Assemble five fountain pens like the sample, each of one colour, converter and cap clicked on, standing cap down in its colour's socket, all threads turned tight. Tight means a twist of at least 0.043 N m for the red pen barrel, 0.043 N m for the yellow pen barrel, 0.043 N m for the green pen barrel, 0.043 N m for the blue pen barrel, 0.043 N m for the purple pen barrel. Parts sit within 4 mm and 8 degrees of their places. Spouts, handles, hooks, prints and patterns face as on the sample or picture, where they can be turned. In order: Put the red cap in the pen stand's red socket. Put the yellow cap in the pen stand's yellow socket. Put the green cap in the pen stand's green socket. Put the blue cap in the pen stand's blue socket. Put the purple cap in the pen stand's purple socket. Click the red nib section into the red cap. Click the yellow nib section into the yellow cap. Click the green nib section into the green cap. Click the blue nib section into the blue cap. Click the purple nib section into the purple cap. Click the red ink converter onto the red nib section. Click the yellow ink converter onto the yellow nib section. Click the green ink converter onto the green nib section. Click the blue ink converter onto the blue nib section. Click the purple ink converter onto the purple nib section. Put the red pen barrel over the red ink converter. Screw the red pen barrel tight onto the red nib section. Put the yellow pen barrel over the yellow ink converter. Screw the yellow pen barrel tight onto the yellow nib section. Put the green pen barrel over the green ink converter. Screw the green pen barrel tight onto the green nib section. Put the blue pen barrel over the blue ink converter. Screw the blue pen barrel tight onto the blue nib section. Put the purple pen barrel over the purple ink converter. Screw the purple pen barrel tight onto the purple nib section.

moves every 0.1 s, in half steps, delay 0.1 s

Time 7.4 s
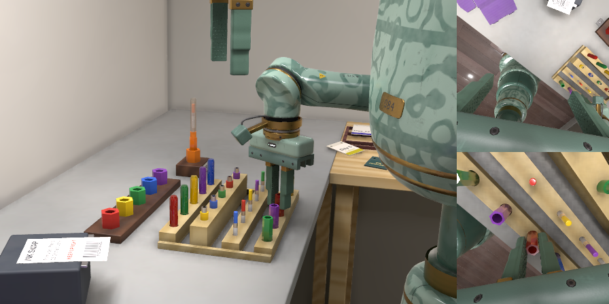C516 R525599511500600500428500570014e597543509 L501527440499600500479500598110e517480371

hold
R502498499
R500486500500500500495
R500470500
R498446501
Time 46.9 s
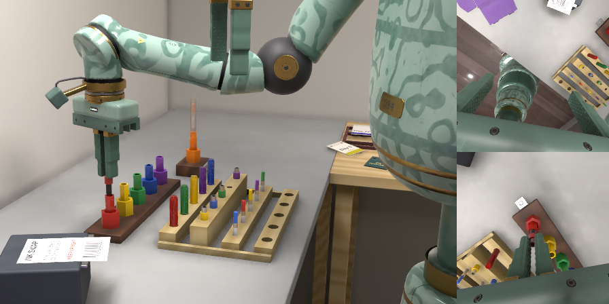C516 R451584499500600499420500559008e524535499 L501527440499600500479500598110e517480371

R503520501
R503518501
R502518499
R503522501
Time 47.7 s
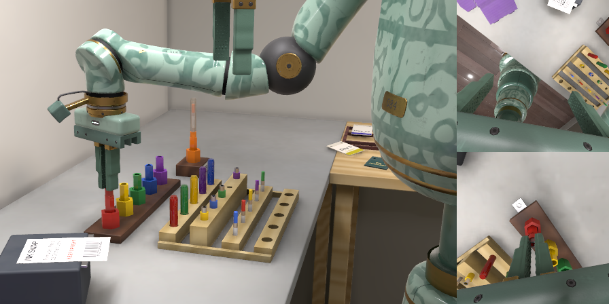C516 R451588499498600500420498559008e524535498 L502527440499600500479500598110e517480371

R504522500
R503510501
R503494501e501504509
R503480501e498502513
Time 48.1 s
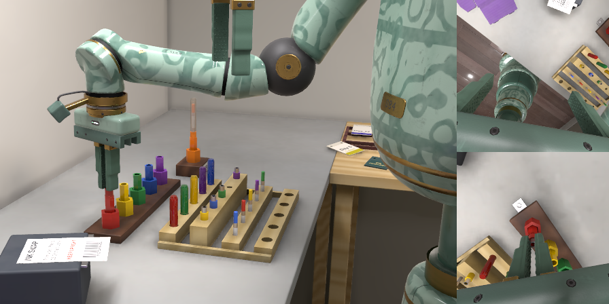C516 R451588499498600500420499559008e525535498 L502527440499600500479500598110e517480371

R500478500
R502488499
hold
hold
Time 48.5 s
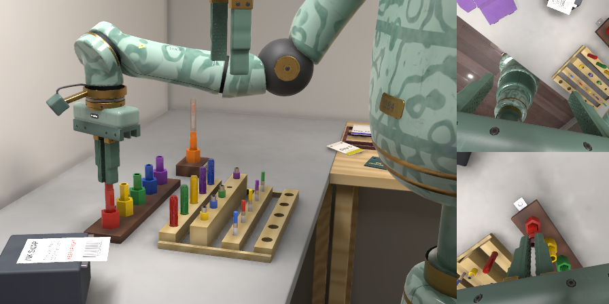C516 R451585499499600500420499559008e524536499 L501527440499600500479500598110e517480371

R500512500
R501520502
R500516500
hold
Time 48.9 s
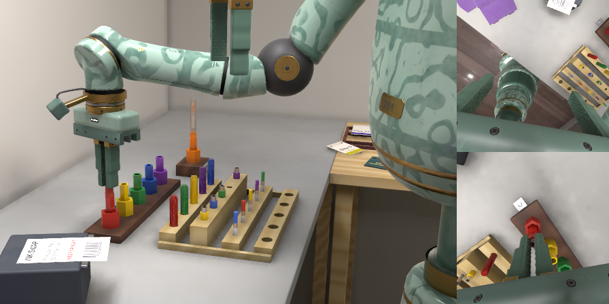C516 R451588499499600500420500559008e524536498 L501527440499600500479500598110e517480371

hold
hold
R503500501500500500517
hold
hold
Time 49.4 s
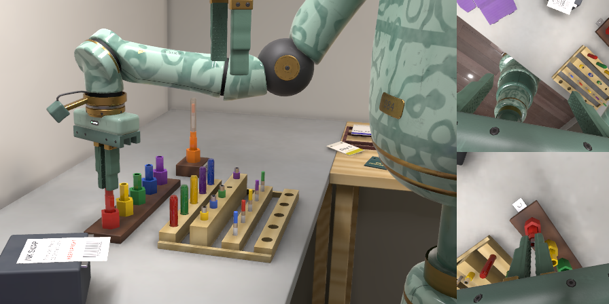C516 R451588499499600500420499559025e525536498 L501527440499600500479500598110e517480371

R500500500
R500494500
R500480500
R514468496
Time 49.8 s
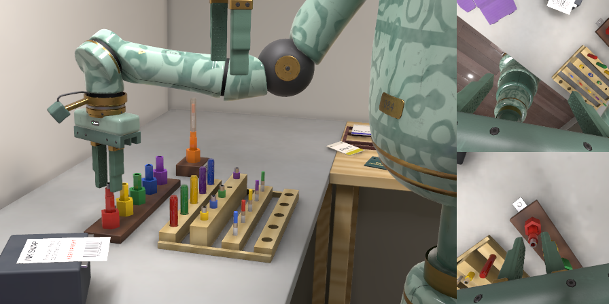C516 R451587499499600500420500559025e525536499 L501527440500600500479500598110e517480371

R537462492
R566470487e554532521
R591484481e575540525
R605502478e589540517
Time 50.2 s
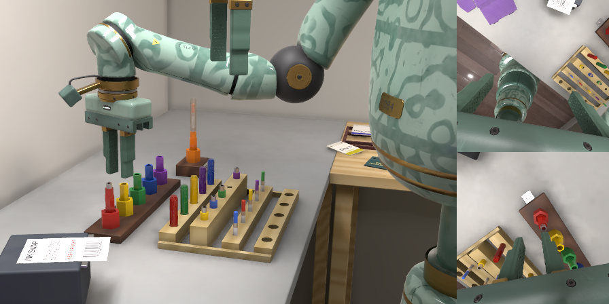C516 R459581497499600500420499559025e531540501 L501527440500600500479500598110e517480371

R607516477e595534507
R601528478e595526495
R593536480e590518484
R574540484e576510476
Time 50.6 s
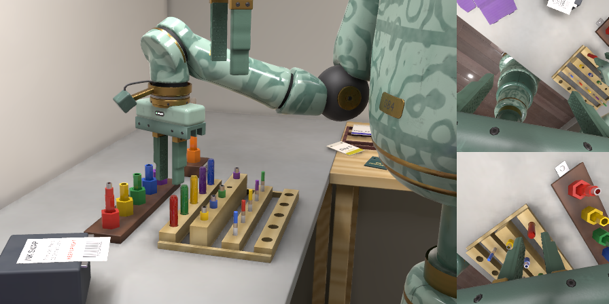C516 R483584492498600500419499559025e556548502 L501527440500600500479500598110e517480371

R549544489e554504482
R526540494e532502495
R511532498e512502505
R503518501e503502505
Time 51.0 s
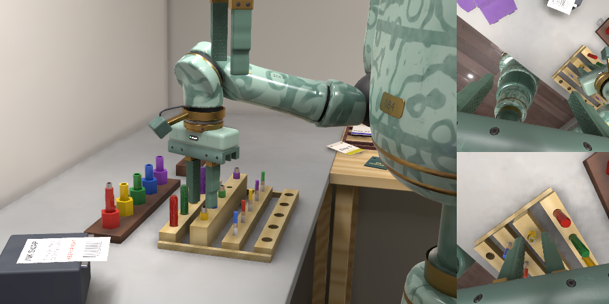C516 R492592490499600500420499559025e564549500 L501527440499600500479500598110e517480371

R501508502
hold
hold
R500498500500500500481
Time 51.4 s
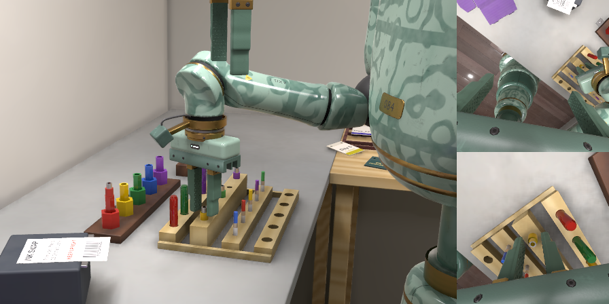C516 R492595491499600500419499559025e564549500 L501527440499600500479500598110e517480371

hold
hold
hold
R500498500
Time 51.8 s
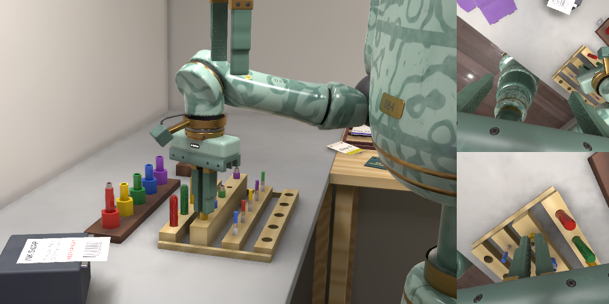C516 R492594491499600500419500559008e564549500 L501527440499600500479500598110e517480371

R500488500500500500497
R500472500500500500504
R500448500
R498428501e471498554
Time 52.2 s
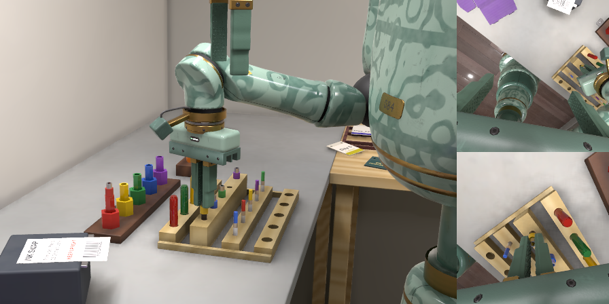C516 R492590491499600500419500559008e563549502 L501527440500600500479500598110e517480371

R490414506e447492584
R477414516e422478608
R449440532e415470592
R423470550e422472546
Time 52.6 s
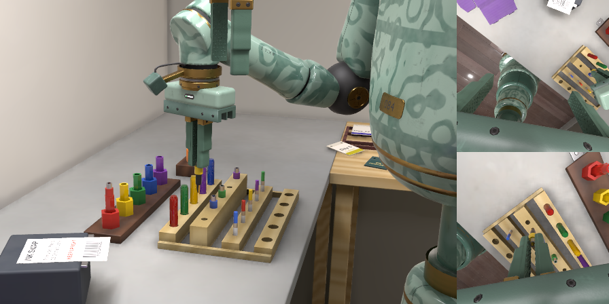C516 R487573494499600500419499559008e548545522 L501527440499600500479500598110e517480371

R409490558e434478506
R409498558
R414504555
R423508550
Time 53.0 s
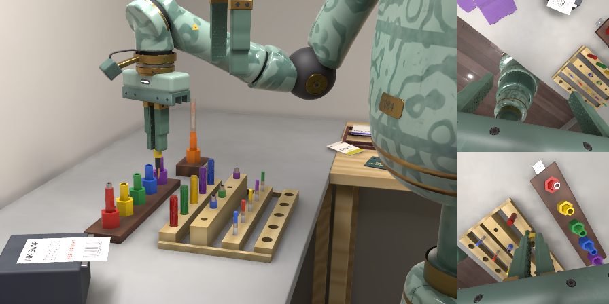C516 R470572505500600499419501559008e538541522 L501527440499600500479500598110e517480371

R436512542
R450514534
R468516521
R483514510
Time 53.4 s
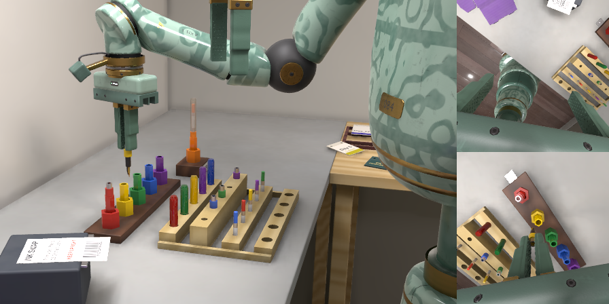C516 R456575513500600499419500559008e527537516 L501527440499600500479500598110e517480371

R493508504
hold
hold
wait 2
R500506500
